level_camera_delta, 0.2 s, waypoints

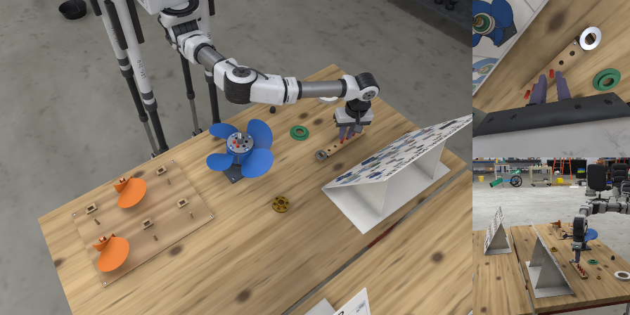R 369 885 710, 1 100 0, -100 1 -7, 19. Base. Camera 952, -1 82 57, 100 1 0

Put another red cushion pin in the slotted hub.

R500513500 B500500500
